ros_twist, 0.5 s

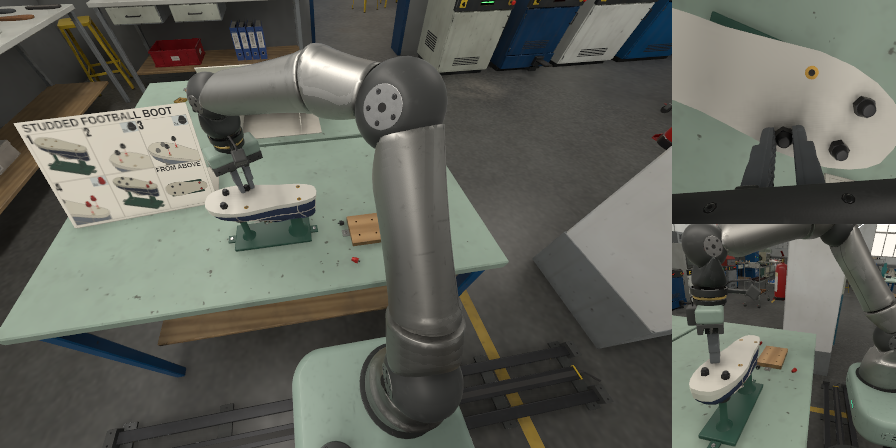R 505 287 181, 0 -1 -100, -45 89 0, 15. Camera 6 138 631, 60 -10 -79, -16 -99 0

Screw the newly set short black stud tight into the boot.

twist: {linear: {x: 0.000, y: 0.000, z: 0.000}, angular: {x: 0.01, y: 0.00, z: -1.84}}
gripper: {position: 0.000}
